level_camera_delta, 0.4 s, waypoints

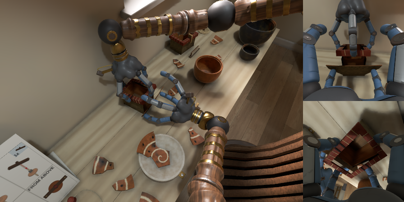R -82 605 467, 23 96 -14, 53 0 85, 110, tips 0 -63 178, 78 4 178, 0 67 179, -79 4 179. L 6 586 416, -85 0 53, 37 -71 60, 184, tips 0 102 179, 102 0 179, 0 -102 179, -102 0 179. Base. Camera 720, -1 83 55, 100 2 0

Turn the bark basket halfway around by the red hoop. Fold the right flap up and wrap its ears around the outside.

R500500500500500500485t500516497i457509492m500453486r547509490 L476506515500500500472t500489500i482500500m500520500r519500500 B500500500
